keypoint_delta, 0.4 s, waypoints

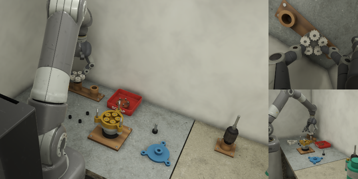R -190 753 1154, -5 100 -1, -97 -5 -25, 37, tips 0 -31 174, 30 104 172, 0 29 177, -30 98 175. Camera 853, 7 58 81, 99 -11 0

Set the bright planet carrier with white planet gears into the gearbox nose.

R532450452487500492514502507t500536484i500500499m500448472r500498501
